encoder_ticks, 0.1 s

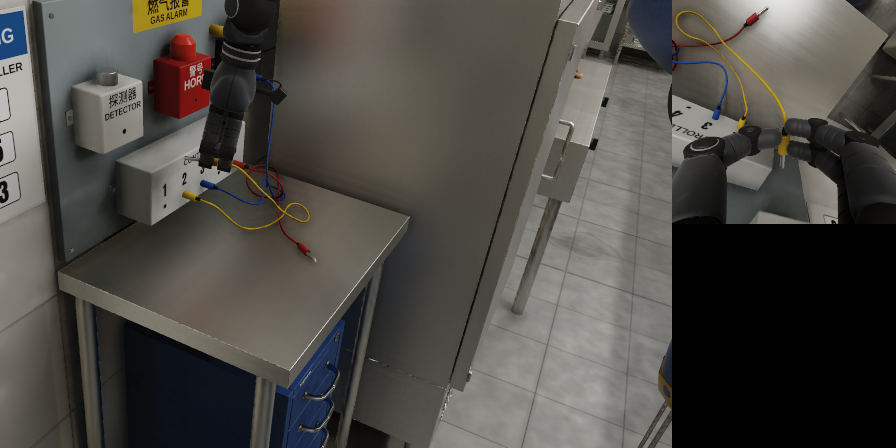R joints 23 129 -67 110 -35 17 41, 292 -906 213, 13 -7 -99, 63 78 3, 3, tips 0 -14 159, 15 10 160, -15 14 161. Torso joints 777. Base. Camera 818 -37 701, -60 -63 -50, -77 62 13
2313,3517,1282,3301,1645,2247,2513,3,0,-14,159,15,10,160,-15,14,161,777,0,0,2048

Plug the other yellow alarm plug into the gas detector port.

2296,3492,1368,3282,1558,2231,2711,0,0,4,147,15,-4,152,-15,-3,152,777,0,0,2048
